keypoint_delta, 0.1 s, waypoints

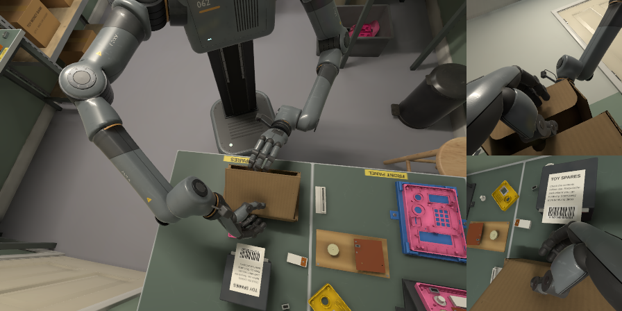R -6 630 67, 79 52 32, -11 64 -76, 39, tips 17 19 123, 26 74 125, 6 75 125, -15 72 121. L -14 611 206, -48 27 -83, 5 96 28, 37, tips 17 -20 123, 26 -73 124, 6 -73 124, -15 -69 119. Base. Camera 1523, -12 92 36, 99 13 0

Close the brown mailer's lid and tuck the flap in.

R501499507501502500500503490t500499500i500501500m500501500r500499499 L499496500501511508501522503t500501500i500500500m500499499r500501501 B500500501
